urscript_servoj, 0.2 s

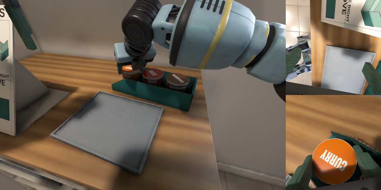R joints 142 6 -88 75 75 -72 50, 662 69 954, 57 24 -79, 39 -92 0, 70. L joints 169 48 -92 96 123 -115 -57, 450 274 1083, 0 0 -100, 93 -37 0, 110. Torso joints 247. Base. Head 3 38. Camera 248 4 1159, 79 4 -62, 5 -100 0
servoj([2.4741, 0.1058, -1.5325, 1.3084, 1.3167, -1.2484, 0.8715]) # right
rq_move(92) # right
servoj([2.9443, 0.8435, -1.6053, 1.6733, 2.1446, -2.0111, -1.0022]) # left
rq_move(0) # left
set_torso([0.247])
set_base([0.000, 0.000, 0.0000])
set_head([0.0498, 0.6636])

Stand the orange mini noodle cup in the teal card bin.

servoj([2.4729, 0.1061, -1.5333, 1.3098, 1.3152, -1.2475, 0.8729]) # right
rq_move(59) # right
set_base([0.000, 0.000, -0.0001])
